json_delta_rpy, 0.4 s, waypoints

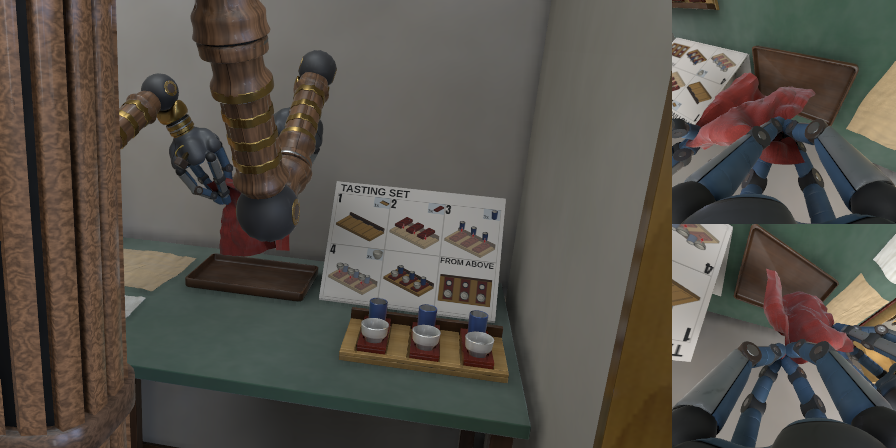R 684 -197 292, 30 32 -90, 24 89 39, 0, tips 0 -9 178, 13 4 179, -4 10 178, -13 0 180. L 655 -56 229, 25 -44 -86, -72 51 -47, 0, tips 0 8 179, 10 1 183, -1 -11 180, -10 -1 181. Base. Camera -776 -558 617, 95 14 -28, 17 -98 6

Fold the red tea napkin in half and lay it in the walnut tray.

{"right": {"position": {"x": 6.1, "y": -7.1, "z": -11.9}, "rotation": {"roll": -1.7, "pitch": 3.0, "yaw": -9.9}, "thumb": {"thumb_x": 0.0, "thumb_y": 27.4, "thumb_z": -19.4}, "index": {"index_x": -38.2, "index_y": -3.7, "index_z": -31.4}, "middle": {"middle_x": 4.3, "middle_y": -36.7, "middle_z": -29.3}, "ring": {"ring_x": 42.8, "ring_y": 0.0, "ring_z": -33.1}}, "left": {"position": {"x": 17.1, "y": 6.1, "z": 10.9}, "rotation": {"roll": 7.8, "pitch": -0.3, "yaw": -1.0}, "thumb": {"thumb_x": 0.0, "thumb_y": -28.2, "thumb_z": -20.9}, "index": {"index_x": -49.0, "index_y": -1.1, "index_z": -38.0}, "middle": {"middle_x": 1.0, "middle_y": 42.8, "middle_z": -33.8}, "ring": {"ring_x": 44.1, "ring_y": 0.6, "ring_z": -37.5}}, "base": {"forward": -0.1, "left": 0.0, "turn_left": 0.0}}
